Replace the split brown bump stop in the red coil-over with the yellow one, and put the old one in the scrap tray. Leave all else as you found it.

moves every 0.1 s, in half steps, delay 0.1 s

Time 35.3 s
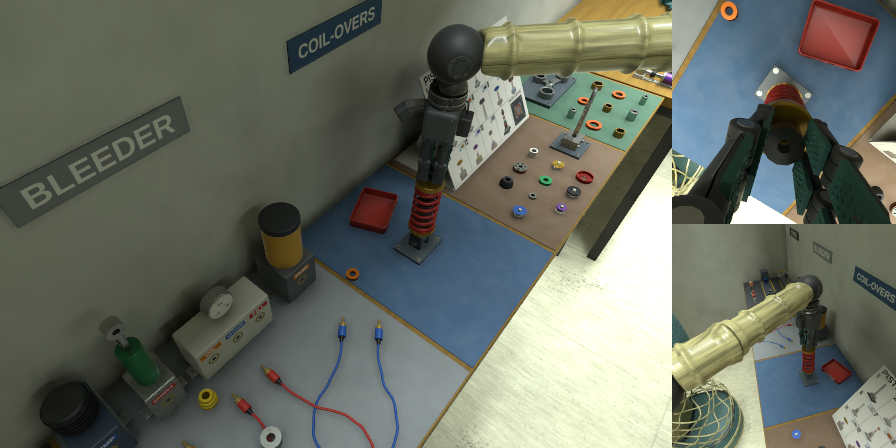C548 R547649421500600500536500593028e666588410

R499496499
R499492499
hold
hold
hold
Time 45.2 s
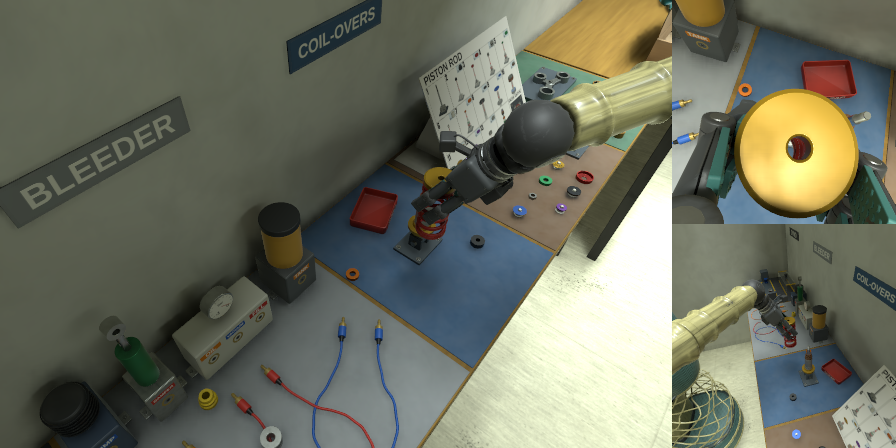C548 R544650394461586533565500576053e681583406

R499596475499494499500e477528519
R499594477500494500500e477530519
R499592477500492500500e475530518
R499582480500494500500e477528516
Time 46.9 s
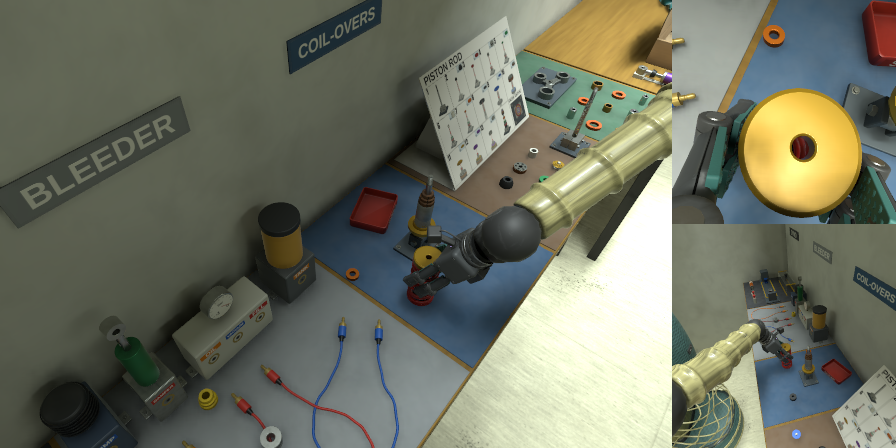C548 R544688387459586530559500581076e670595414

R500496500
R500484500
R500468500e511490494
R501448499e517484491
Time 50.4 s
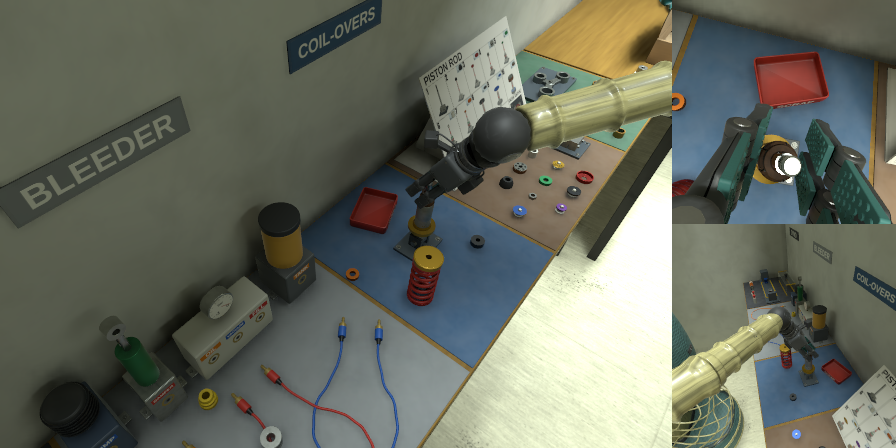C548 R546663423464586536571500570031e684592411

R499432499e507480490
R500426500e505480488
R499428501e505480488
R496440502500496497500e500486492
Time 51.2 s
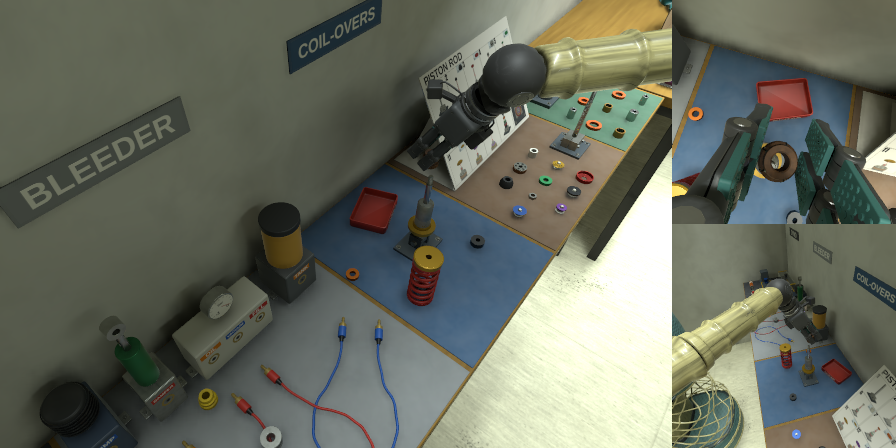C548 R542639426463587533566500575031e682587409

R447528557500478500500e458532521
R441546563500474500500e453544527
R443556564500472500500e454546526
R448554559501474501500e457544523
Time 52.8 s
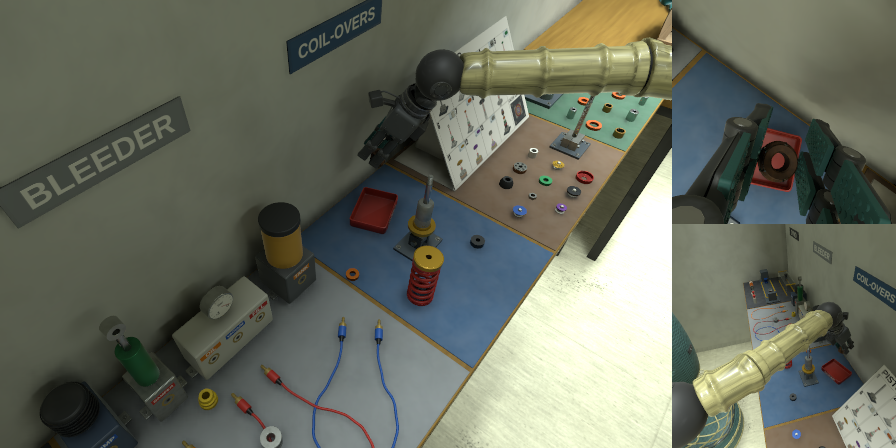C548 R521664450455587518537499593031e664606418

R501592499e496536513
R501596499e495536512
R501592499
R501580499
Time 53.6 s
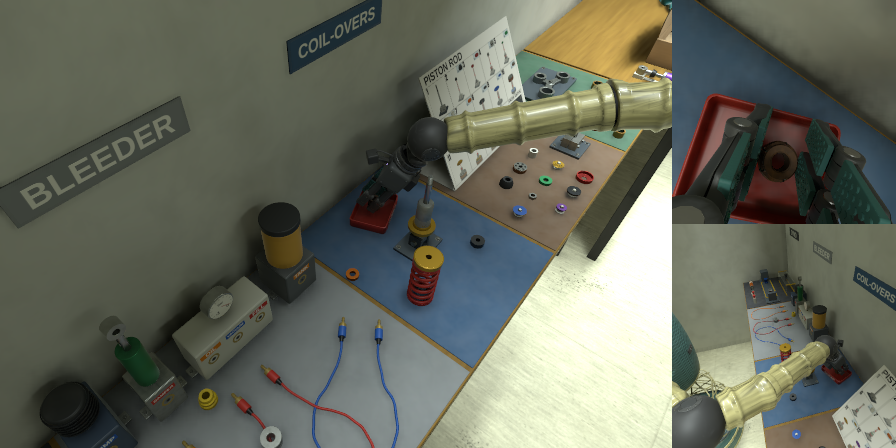C548 R521698450455587518537499593031e661618421

R501504499e501504501
Re500502500
hold
R500502500500500500511
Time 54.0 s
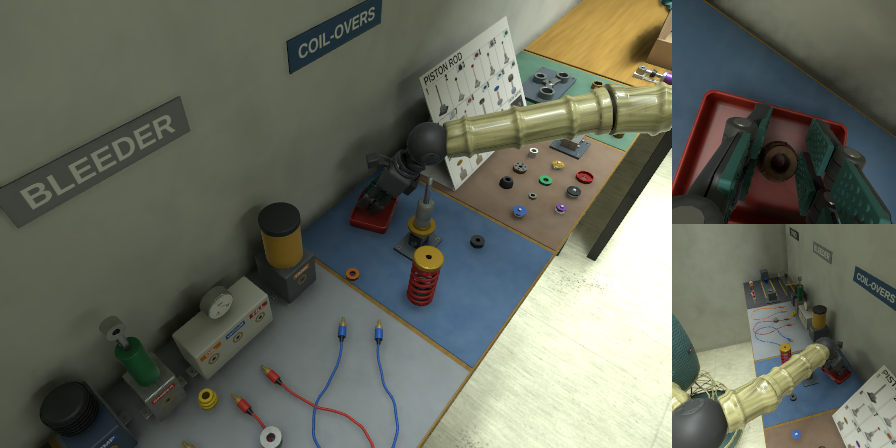C548 R521699450455587518537500593031e662618422

hold
hold
hold
R500496500
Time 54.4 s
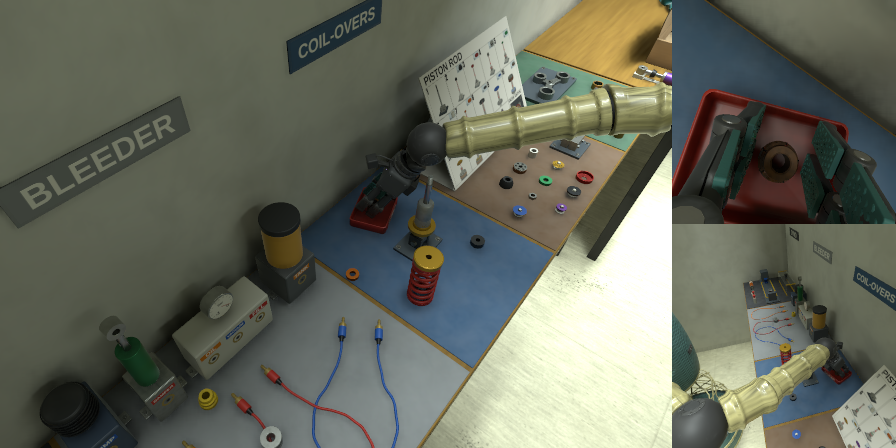C548 R521699450455587518536500593043e662618422

R500484500
R500466500
R499440499
R498424496500498500506
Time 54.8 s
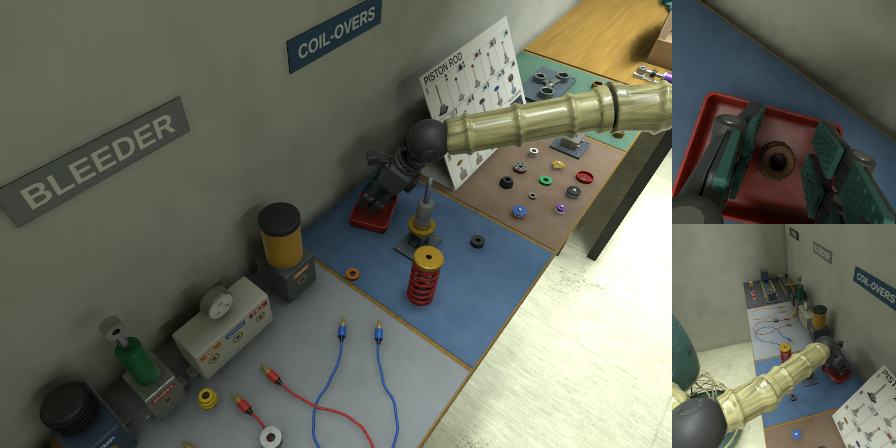C548 R521695450455587518537500593043e662615421

R498426490e508476494
R494436480500498500508
R484450455500496500500
R473454426499494501505
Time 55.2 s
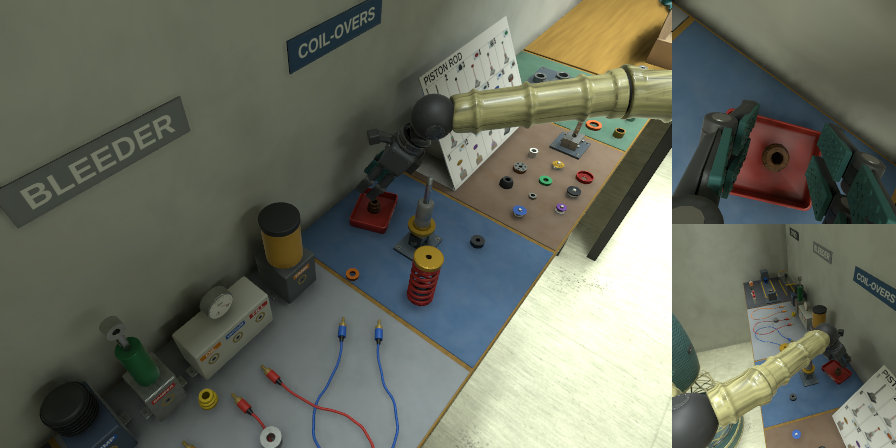C548 R521680447454587517535500594054e663609419

R470460406e483474489
R468466399500496500505
R468472399501494501500
R467474398501494501506e468468484
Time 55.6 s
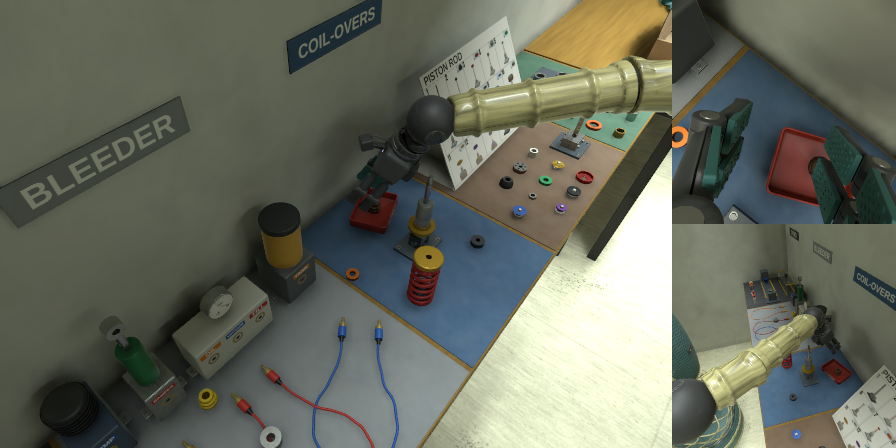C548 R514671427453587516532500595064e658602416

R466474395499494501500e465472484
R466476395499494501504e461472483
R467476398e458468480
R467474398500496500506e455468478
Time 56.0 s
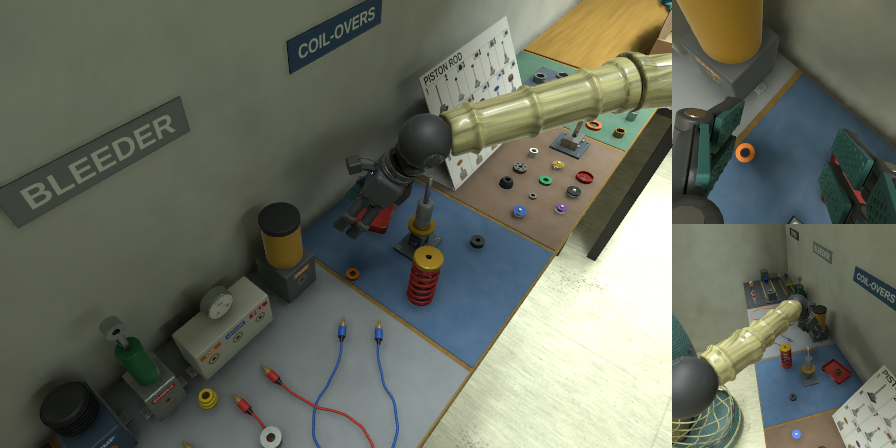C548 R507666404452586514528500596075e650595412

R466474395500494500500e455468475
R468476396499494501505e454468473
R467476398499494501500e452468472
R468476396499494501505e449468469
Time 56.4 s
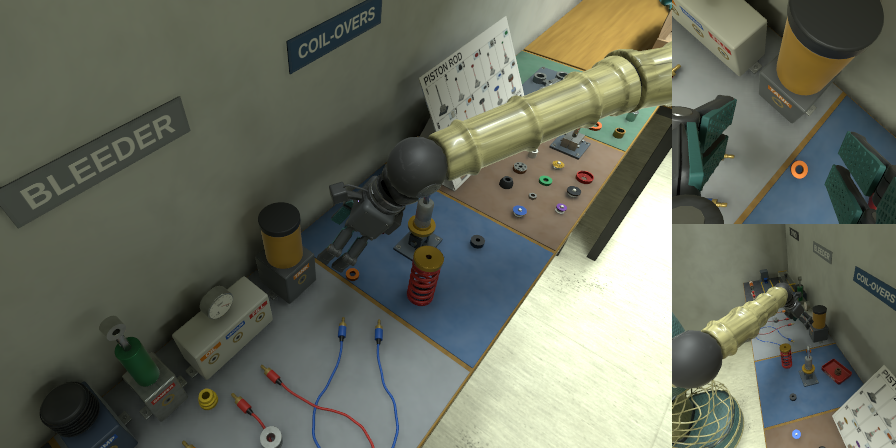C548 R500661382451586513525500597087e640588406

R468476396e448470465
R465474397501496501505e446470464
R465474397501494501500e446472461
R468476396499494501505e446472458
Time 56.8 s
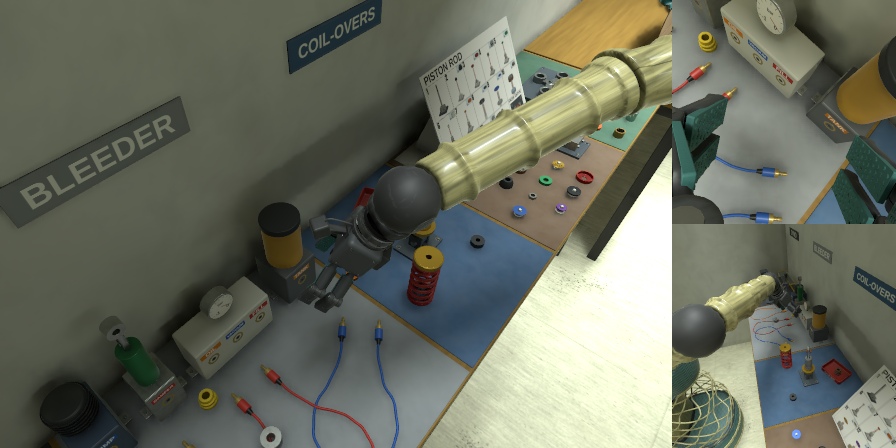C548 R492655359450586511521500598098e628581397

R468476396499494501500e447472457
R468476399500494503504e445472454
R470478406e449478455
R474480419500496500500e456482459
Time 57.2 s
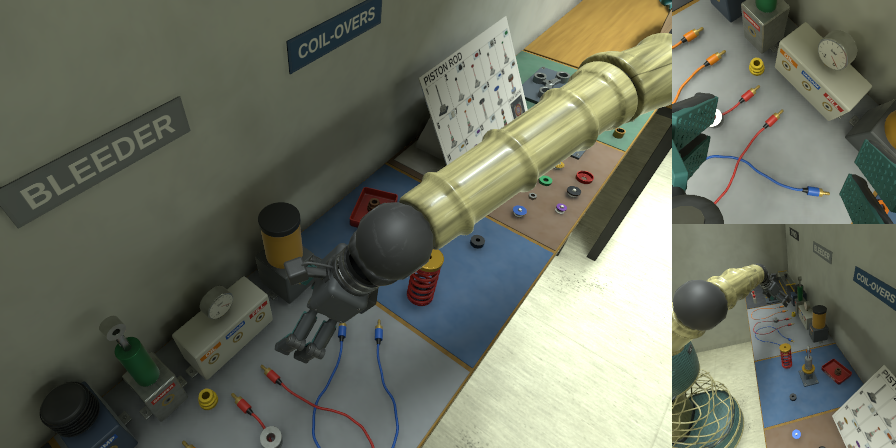C548 R485650337448585509518500598108e616575387

R481486438e466488469
R486488457499498501500
R494494478
hold
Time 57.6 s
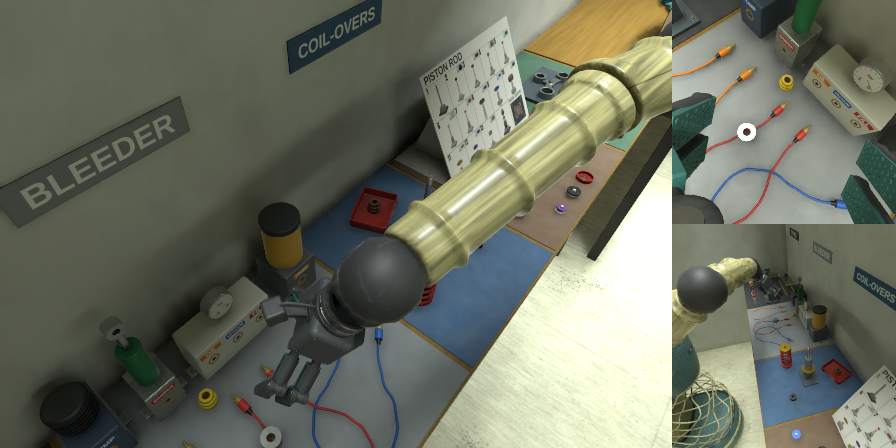C548 R482647325448585509516500599108e611572382

hold
hold
R490514502501498501494
R479530505502496504475
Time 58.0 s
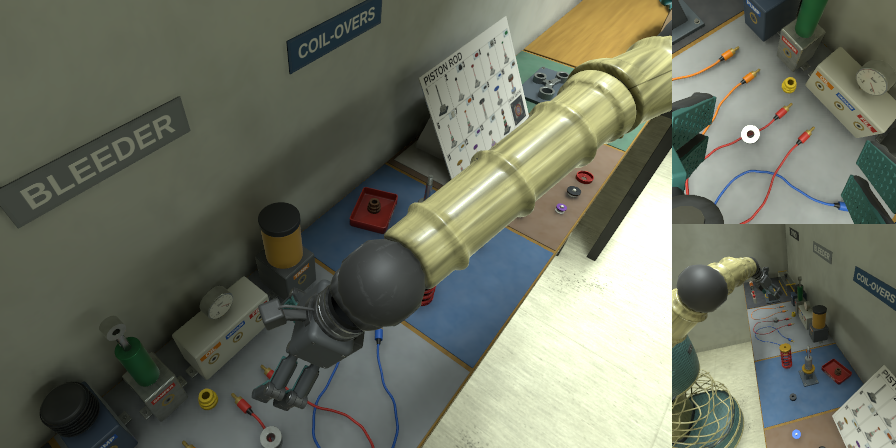C548 R481647325448585508516500599107e610573382

R466548510500496506500e475530509
R455562513500494508477e467542513
R447576516500492511500e461548510
R441586516500492511477e455552507
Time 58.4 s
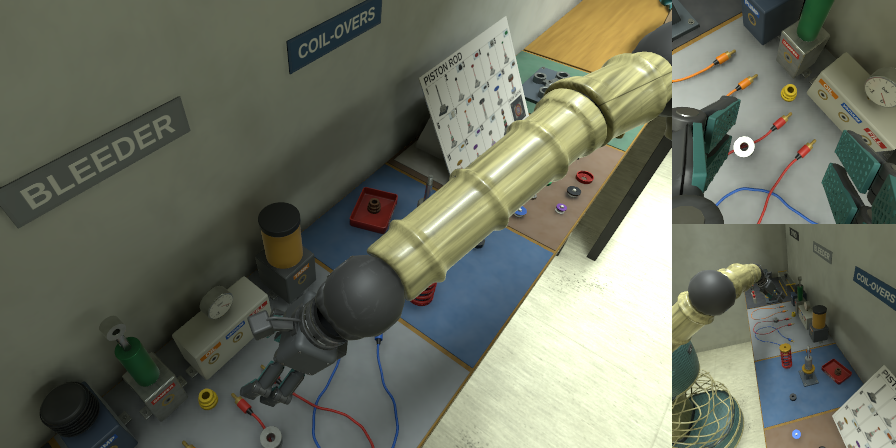C548 R473659327443582507512500599062e603581384

R437588515500494511500e449558505
R437586515502494510492e449560502
R441580514500496508500e452558499
R450570513502496507500e459552497
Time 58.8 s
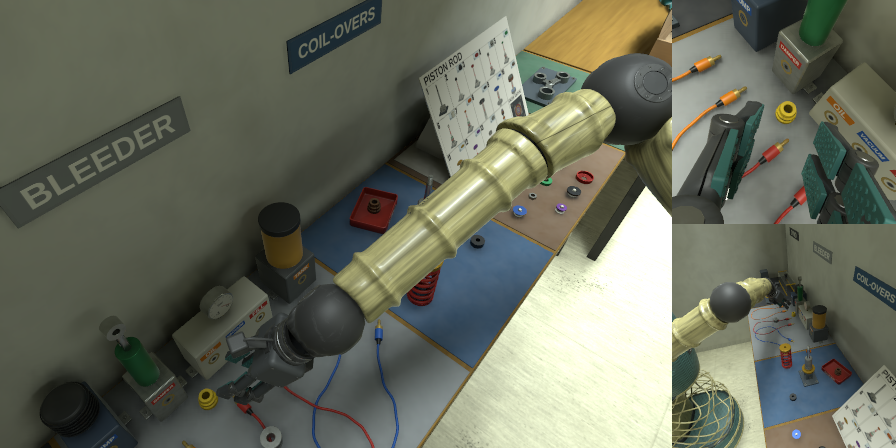C548 R459678331438578504507500600043e592594384

R462552508502498504497e470540497
R475534507502498504500
R489514503
R497504500
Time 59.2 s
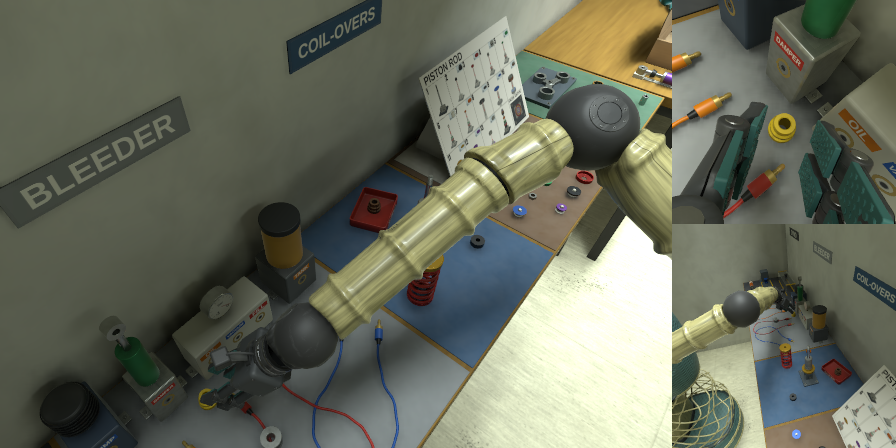C548 R452688333435576504505500600040e587600383

hold
hold
R492508500
R480518501
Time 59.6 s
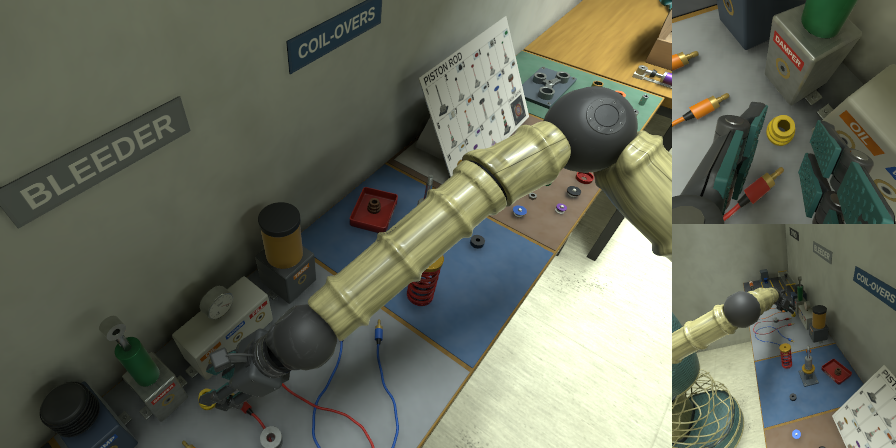C548 R451689333435576504505500600040e586601383

R473530500
R470534500e474530492
R473530502
R479526502
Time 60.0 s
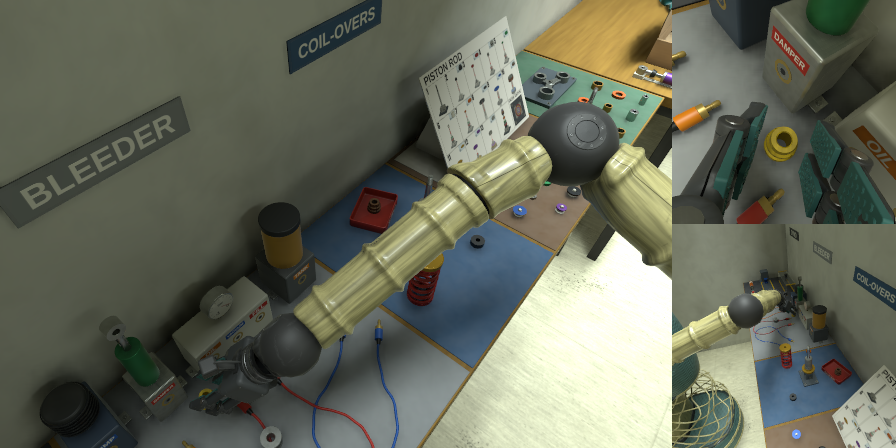C548 R445695333435576504505500600040e581606381

R482522499
R483518501
R492510500
hold
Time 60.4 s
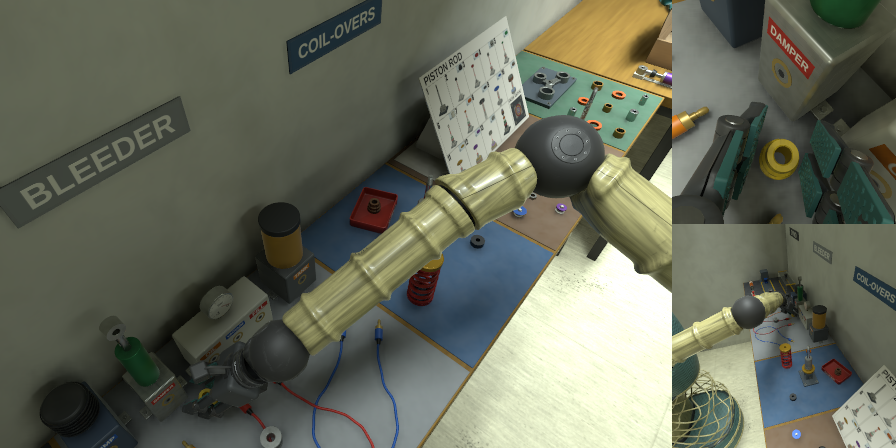C548 R442700333435576503505500600040e578609379

R500498500
R500500500500500500460
hold
hold
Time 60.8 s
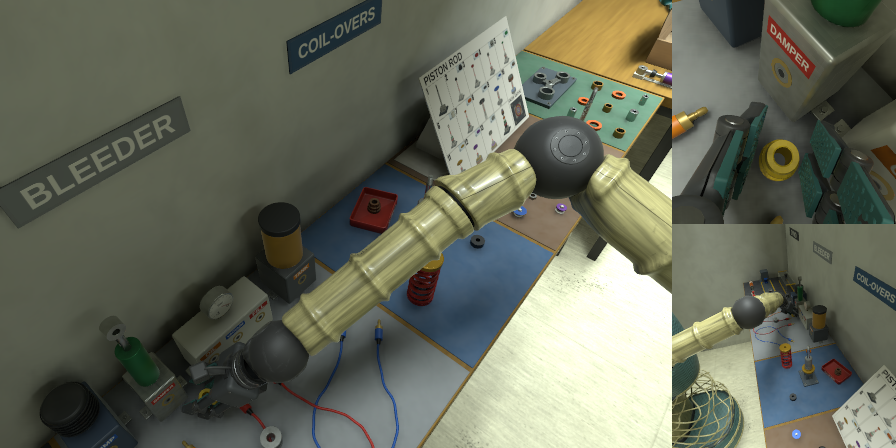C548 R442700333435576503505500600040e578609379

hold
hold
hold
hold
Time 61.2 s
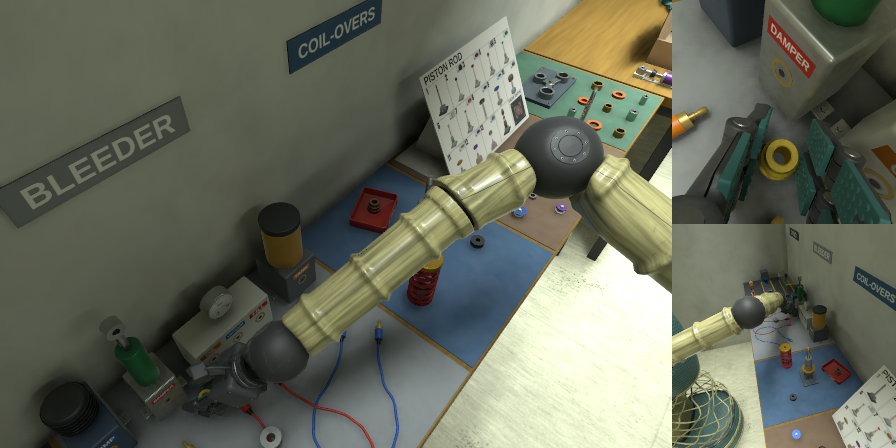C548 R442700333435576503505500600031e578609379

hold
R507486498e509494505
R515470498e516484509
R525450499e526468510
R533436500e536456511
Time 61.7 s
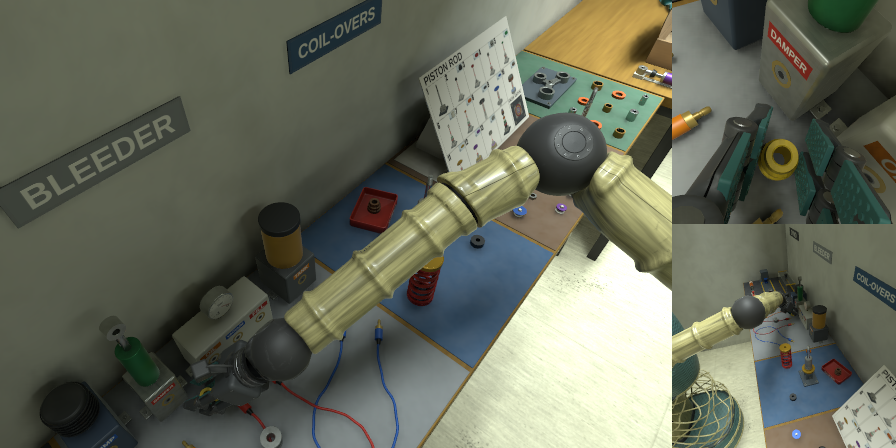C548 R444695333435576504505500600031e582605381

R546428507499504499500e547448517
R557424518499506499500e557444521
R565430536500508497500e566446526
R568442550498512496500e572454528
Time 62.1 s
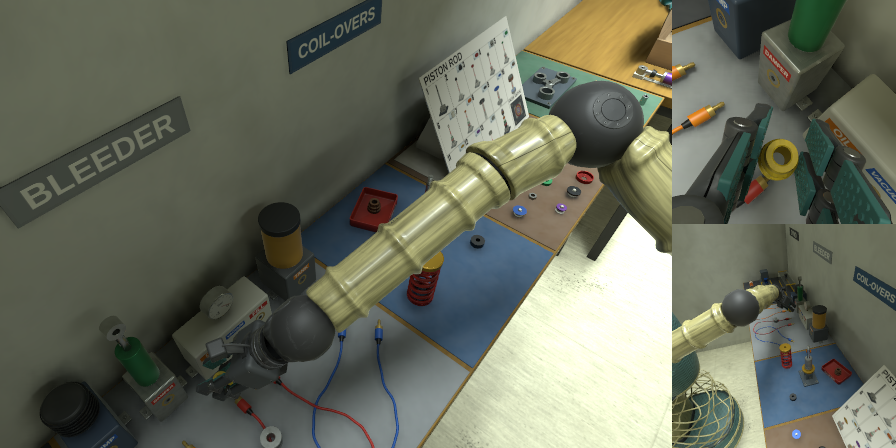C548 R455680335435576505508500600031e594594385

R571448558498516496500e575458528
R573452560500516494500e576460527
R573452560500516494500e576462524
R572454561500518497500e577464523
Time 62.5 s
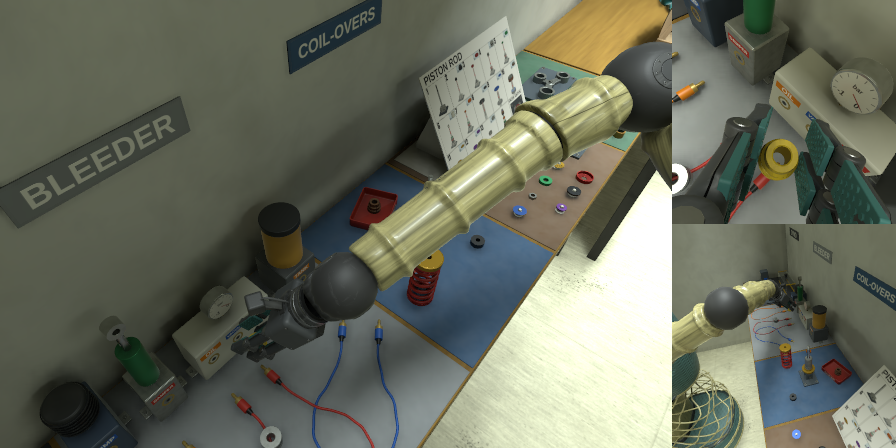C548 R471668348438578512519500598031e610585392

R573454562500518497500e579468521
R573452562500516497500e581470518
R573454562500516497500e581474515
R573454562500518497500e581476515
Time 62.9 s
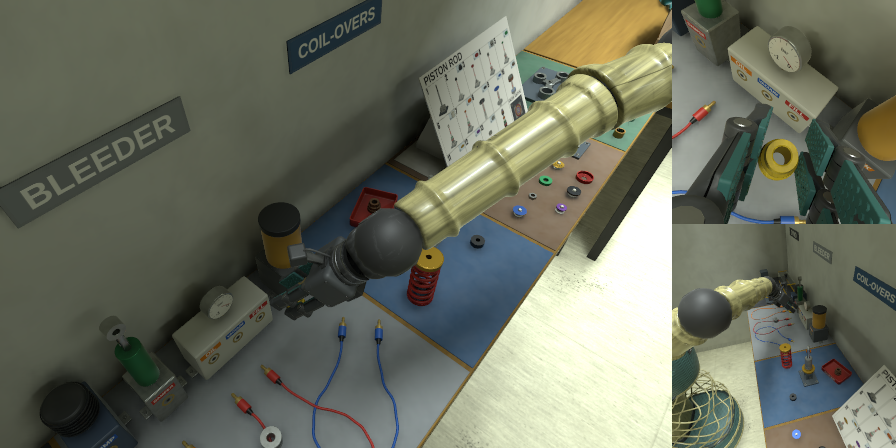C548 R486658361441578519531501595031e628578396

R572458564500518497500e580480514
R572460567501518499500e581484513
R573466568501518499500e580488511
R573466571501518499500e580490511
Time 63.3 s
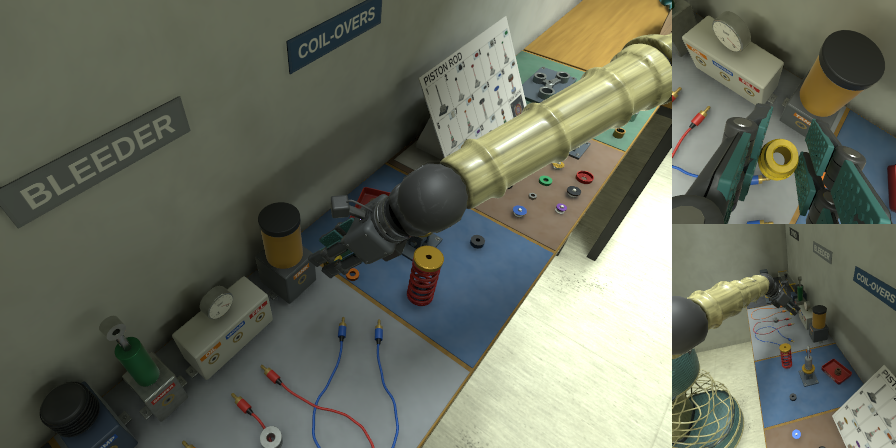C548 R500650373444579525541500591031e642576398

R573472571501520499500e578496510
R573478574501520499500e577500508
R571480577501520501500e577504508
R571484577501520501500e574508509
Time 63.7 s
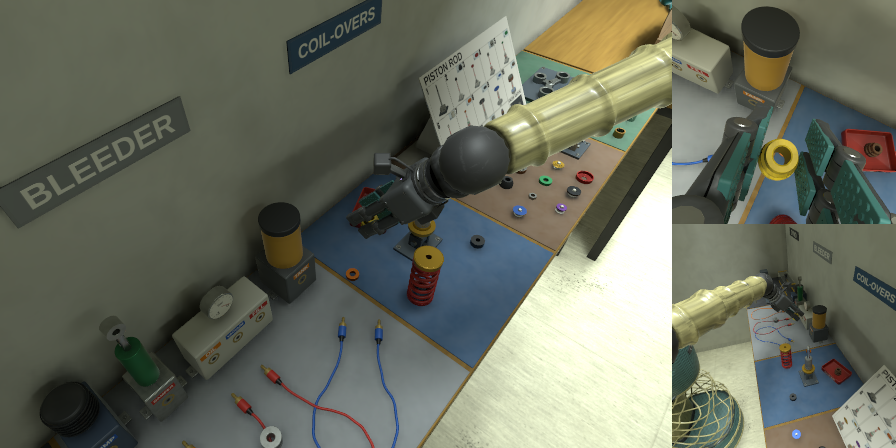C548 R518643390448578534555500583031e664575402

R571490579501520501500e571512509
R571492579503520500500e571516509
R568492577504518501500e570518507
R568496574503516503500e568520506
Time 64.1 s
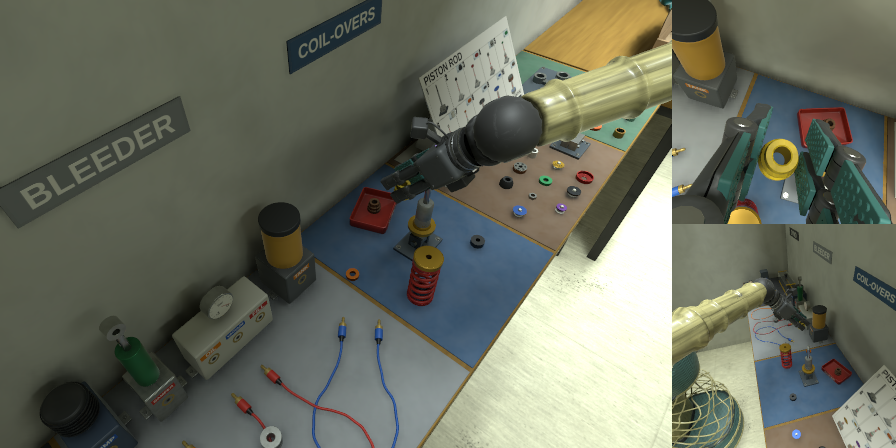C548 R534641408452577543566500575031e680579404

R559502563501512501500e560522506
R549510551e547526508
R528520532
R512524514500502500500
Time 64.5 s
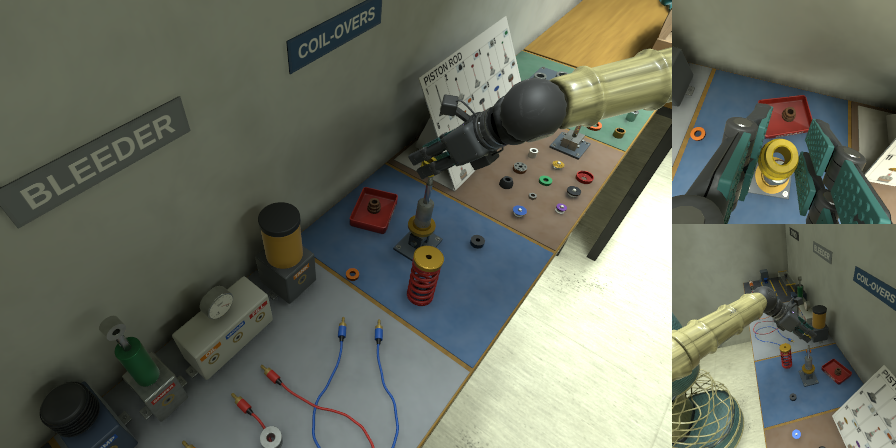C548 R546642421454576546571500570031e691584405

R503516503
hold
hold
hold
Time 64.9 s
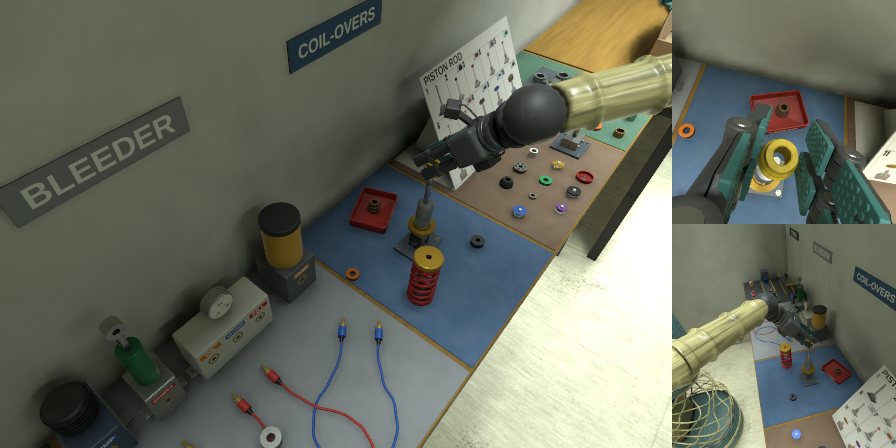C548 R547645422455576547572500569031e691585406

R499510499
R500520500
R500526500
R500526500
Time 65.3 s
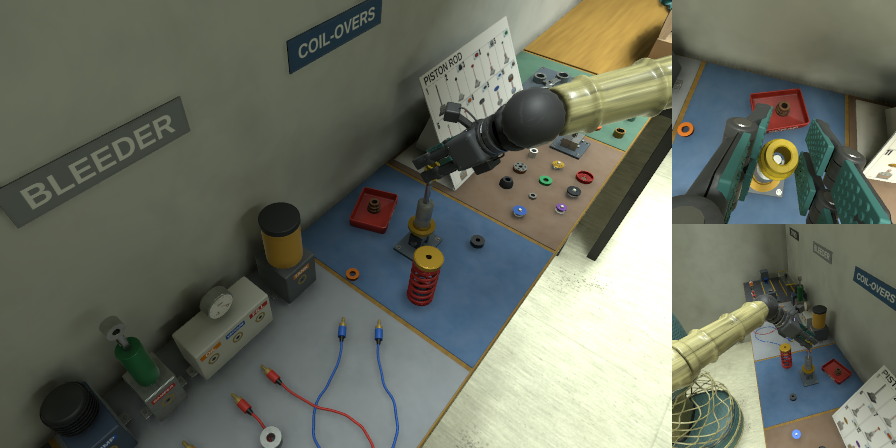C548 R547648422455576547572500569031e690586406

R500526497e497512509
R500528497e497514509
R500534500e495514509
R500544500e495514509
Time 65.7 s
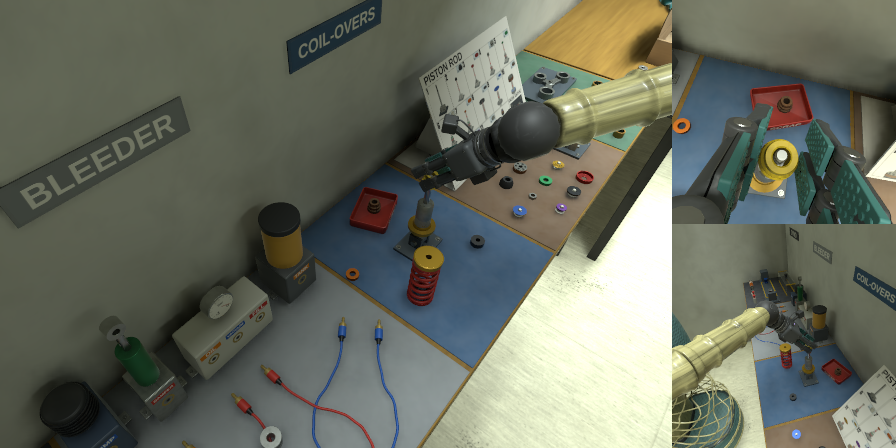C548 R547654422455576547572500569031e689588408

R501544499e492514509
R500540497e492514509
R500532497
R501522499
